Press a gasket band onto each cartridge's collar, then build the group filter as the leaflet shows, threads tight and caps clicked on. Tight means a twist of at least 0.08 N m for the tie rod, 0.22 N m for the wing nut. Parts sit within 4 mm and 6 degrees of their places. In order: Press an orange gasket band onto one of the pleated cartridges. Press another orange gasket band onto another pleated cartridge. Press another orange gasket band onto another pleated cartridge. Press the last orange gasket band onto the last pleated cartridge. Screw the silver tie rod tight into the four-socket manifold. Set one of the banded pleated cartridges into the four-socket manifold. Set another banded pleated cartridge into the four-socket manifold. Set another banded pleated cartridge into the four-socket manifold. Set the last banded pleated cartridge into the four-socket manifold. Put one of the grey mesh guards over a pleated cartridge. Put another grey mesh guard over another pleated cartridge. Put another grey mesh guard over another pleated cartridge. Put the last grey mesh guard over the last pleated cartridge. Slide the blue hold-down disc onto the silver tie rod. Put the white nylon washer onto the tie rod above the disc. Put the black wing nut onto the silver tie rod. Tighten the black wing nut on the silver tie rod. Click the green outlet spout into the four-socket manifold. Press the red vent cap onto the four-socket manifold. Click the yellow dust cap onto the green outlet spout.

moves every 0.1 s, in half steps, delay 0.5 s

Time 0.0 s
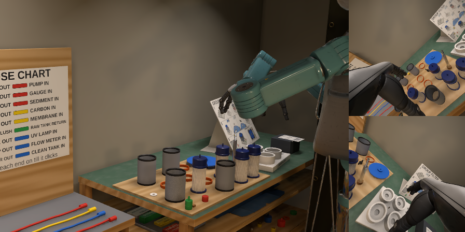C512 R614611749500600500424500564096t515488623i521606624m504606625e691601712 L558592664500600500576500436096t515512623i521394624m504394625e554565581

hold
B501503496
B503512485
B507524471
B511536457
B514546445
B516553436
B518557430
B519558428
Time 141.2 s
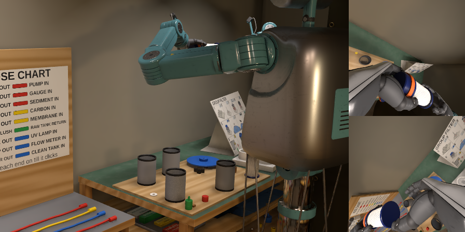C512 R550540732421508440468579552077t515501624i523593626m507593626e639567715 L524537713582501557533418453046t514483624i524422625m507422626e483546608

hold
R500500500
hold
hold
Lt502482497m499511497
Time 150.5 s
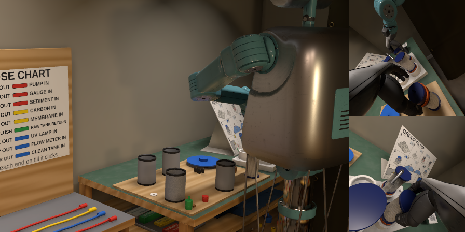C512 R620635767500600502466498594046t515516624i524577626m507577626e687573701 L586630712500600500458500409077t515500624i524408626m507408626e523565642

Rt500499500i500502500m500502500 L500564498500500502500e530536485
Rt500498500i500503500m500503500 L500552500
Rt500492500i500508500m500508500 L500530500
Rt500489500i500512500m500512499
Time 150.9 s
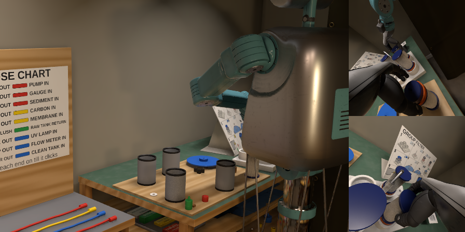C512 R620635767500600501466499594048t515514624i524578625m507578626e687573701 L586636712500600500458500409077t515500624i524408626m507408626e525569640

Rt500491500i500509500 L500500500
Lt500496500i500502500m500502500
Lt500490500i500508500m500508500
Lt500487500i500511500m500512500
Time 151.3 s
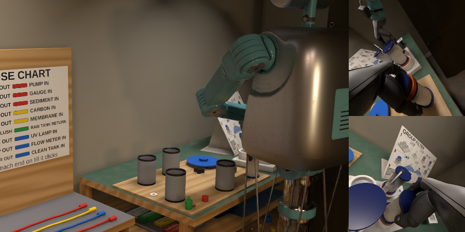C512 R620635767500600502466498594053t515512624i524581626m507581626e687573701 L586648711500600499458499409077t515500624i524408626m507408626e531577637

Lt500487500i500511500m500512500
Lt500490500i500511500m500511500
Lt500496500i500502500m500502499
Lt500491499i500503499m500503498
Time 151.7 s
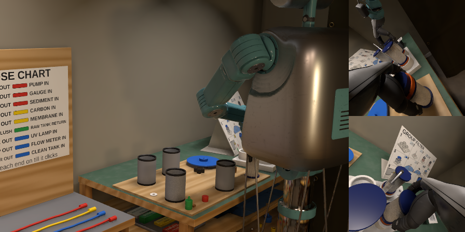C512 R620635767500600502466498594073t515503624i524591626m507591625e687573701 L586649712500600500458500409076t515499624i524408626m507408626e531578637

Lt501483498i499505499m500506498
R500496500 Lt501483497i499507499m499508498
R500476500 Lt501482497i499510499m499510498
R500454500 Lm500511498
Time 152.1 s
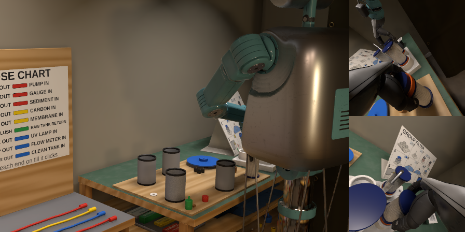C512 R620635767500600502466498594074t515502624i524591626m507592625e687573701 L586649712500600500458500409049t515485624i524422626m507422626e531578637

R500446500
R500454500
R500472500
R500488500
hold
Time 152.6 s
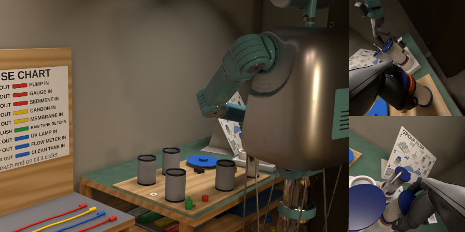C512 R620634767500600501466499594074t515502624i524591626m507592625e687572702 L586649712500600500458500409046t515482624i524421625m506421625e531578637

R500500500
hold
hold
hold
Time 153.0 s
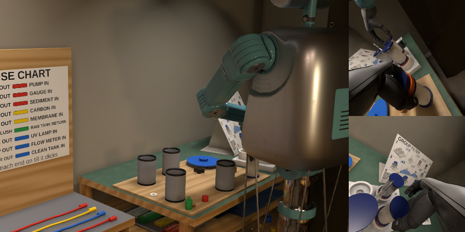C512 R620624767500600502466498594074t515502624i524591626m507592625e689569703 L586649712500600500458500409046t515483624i524422625m507422625e531578637

L498474500499498496500
L498444500496492491500
L493414504491480477500
R498496498498500502500t500499500i500502500m500501500 L486398503484468465500
R484480493491502506500 L478388503483462459500e448478489
R468460486484506512500 L474388502482460457500e448478487
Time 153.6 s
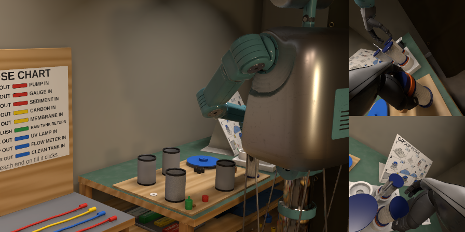C512 R620624767500600502466498594074t515502624i524591626m507592625e689568703 L586649712500600500458500409046t515483624i524422625m507422625e531578637

R452440478475512518500 L466392501482460457500
R440426470468514521500 L457394501482460457500
R434418467464514524500 L451398500482462457500
R434418467463514527500 L447400501482462457500
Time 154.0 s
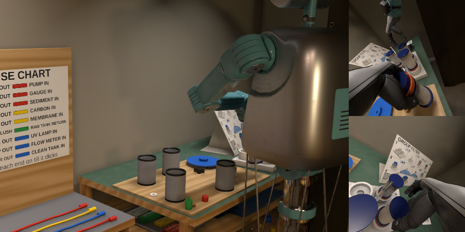C512 R620623767499600500466499594075t515502624i524592626m507592625e690568703 L585630712519598494474499403046t516483624i524422625m507422625e524575636

R434418467463514527500 L441404501480462457500
R434418467462514525500e454492524 L434408500482460457500
R434420467462514525500e454492522 L428412499482460457500
R434420467462516525500 L426416498482462457500
